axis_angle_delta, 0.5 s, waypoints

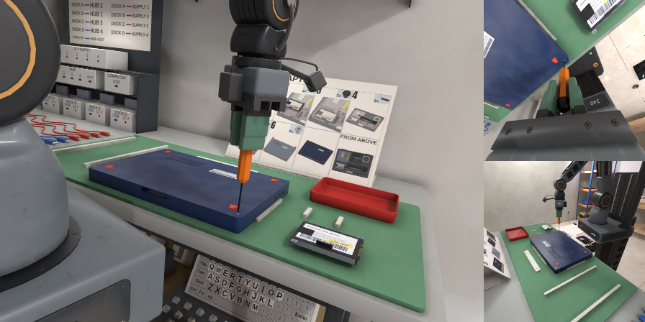R 379 -37 160, 1 0 -100, -37 -93 -1, 18. Base. Camera -5 -317 257, 77 57 -27, 62 -78 12

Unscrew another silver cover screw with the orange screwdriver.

position: 0.0 0.0 0.4; rotation: 0.00 0.00 -1.00 31.1; gripper: 0.8
base: 0.0 0.0 0.0
